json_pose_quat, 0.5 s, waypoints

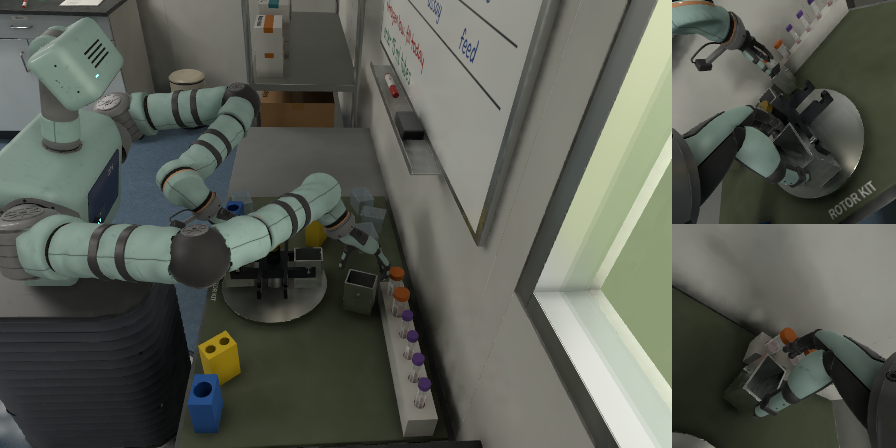R 679 -121 124, 0 0 -100, 94 -33 0, 79, tips 12 -6 104, 18 85 105, 3 85 105. L 408 -60 122, 0 1 -100, -100 -1 0, 59, tips 14 -4 104, 17 -75 105, 3 -75 105. Base. Camera 549 -839 801, 7 79 -61, 100 -6 4
{"right": {"position": [0.679, -0.121, 0.124], "rotation": [0.001, -0.815, -0.579, -0.001], "gripper": 0.079, "thumb": [0.012, -0.006, 0.104], "index": [0.018, 0.085, 0.105], "middle": [0.003, 0.085, 0.105]}, "left": {"position": [0.408, -0.060, 0.122], "rotation": [0.003, -0.712, 0.703, 0.002], "gripper": 0.059, "thumb": [0.014, -0.004, 0.104], "index": [0.017, -0.075, 0.105], "middle": [0.003, -0.075, 0.105]}, "base": [0.000, 0.000, 0.000]}

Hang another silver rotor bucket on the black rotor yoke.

{"right": {"position": [0.678, -0.121, 0.124]}, "left": {"position": [0.407, -0.061, 0.115], "rotation": [0.003, -0.712, 0.703, 0.001], "gripper": 0.044, "thumb": [0.015, -0.027, 0.102], "index": [0.017, -0.059, 0.104], "middle": [0.003, -0.068, 0.105]}}
